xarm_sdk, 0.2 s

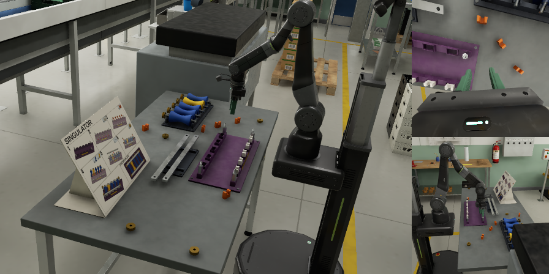R 417 -88 133, 5 2 -100, 28 -96 0, 40. Base. Camera 82 1790 916, 21 -87 -44, -96 -28 9
arm.set_servo_cartesian([417.3, -88.1, 133.4, -179.8, -3.0, 16.3])
arm.set_gripper_position(312)
base.move(0.0, 0.0, 0.0)

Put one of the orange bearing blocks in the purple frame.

arm.set_servo_cartesian([434.1, -101.1, 133.1, -180.2, -2.3, 7.4])
base.move(0.0, -0.1, 0.0)
